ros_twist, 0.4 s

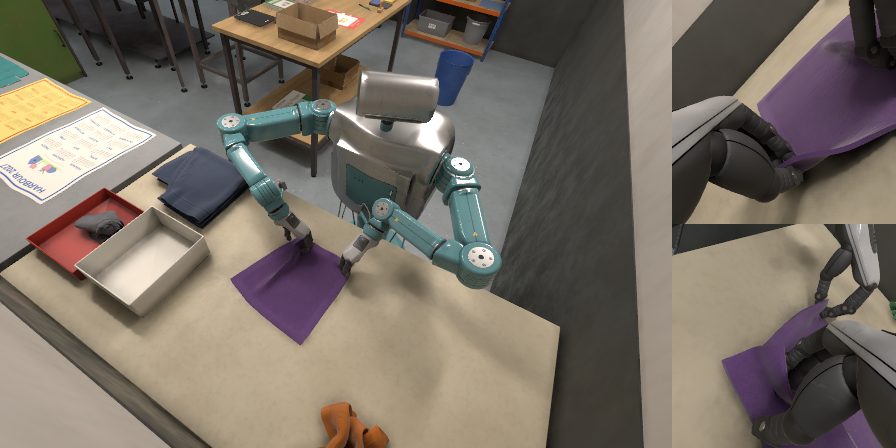R 465 -92 823, 1 -6 -100, -7 100 -6, 48, tips 15 15 125, 21 78 126, 4 78 125. L 458 96 828, 18 -2 -98, -98 10 -18, 0, tips 16 -41 123, 20 -56 125, 5 -55 124. Base. Camera 923 282 1684, -55 -29 -79, -54 84 7

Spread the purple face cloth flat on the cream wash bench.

right_twist: {linear: {x: -0.001, y: 0.016, z: -0.003}, angular: {x: 0.06, y: 0.00, z: -0.04}}
right_gripper: {position: 0.028}
right_thumb: {thumb_x: 0.000, thumb_y: 0.019, thumb_z: 0.000}
right_index: {index_x: 0.000, index_y: -0.017, index_z: 0.000}
right_middle: {middle_x: 0.000, middle_y: -0.017, middle_z: 0.000}
left_twist: {linear: {x: 0.000, y: 0.000, z: 0.000}, angular: {x: 0.00, y: 0.00, z: 0.00}}
left_gripper: {position: 0.000}
left_thumb: {thumb_x: 0.000, thumb_y: 0.000, thumb_z: 0.000}
left_index: {index_x: 0.000, index_y: 0.000, index_z: 0.000}
left_middle: {middle_x: 0.000, middle_y: 0.000, middle_z: 0.000}
cmd_vel: {linear: {x: 0.000, y: 0.000}, angular: {z: 0.000}}
